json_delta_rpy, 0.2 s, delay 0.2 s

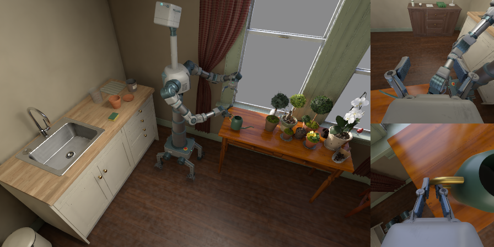R 505 190 94, 34 60 -73, 84 -54 -5, 12. L 470 66 450, -15 -94 -32, -99 15 1, 96. Base. Camera 685 -1473 1515, -28 67 -69, 93 37 -1

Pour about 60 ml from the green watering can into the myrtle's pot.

{"right": {"position": {"x": -5.3, "y": -18.8, "z": 19.4}, "rotation": {"roll": 0.9, "pitch": 1.5, "yaw": 0.3}, "grip": 0.00}}
